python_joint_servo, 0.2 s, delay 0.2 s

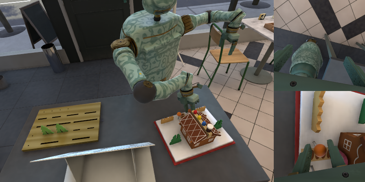R joints 95 21 -110 118 83 -92 41, 434 -55 42, 35 0 -94, 94 1 35, 34. L joints 137 103 -112 132 146 -137 144, 298 433 200, 0 0 -100, 88 -48 0, 110. Torso joints 297. Base. Camera 736 -600 763, -61 40 -69, 60 80 -7
right.servo_j([1.666, 0.374, -1.920, 2.051, 1.455, -1.599, 0.712])
right.gripper.move(0.034)
left.servo_j([2.397, 1.794, -1.953, 2.304, 2.556, -2.386, 2.520])
left.gripper.move(0.110)
torso.move(0.297)
base.move(0.000, 0.000, 0.000)

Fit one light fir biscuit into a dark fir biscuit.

right.servo_j([1.719, 0.376, -1.906, 2.102, 1.520, -1.630, 0.749])
left.servo_j([2.397, 1.794, -1.954, 2.304, 2.555, -2.385, 2.519])
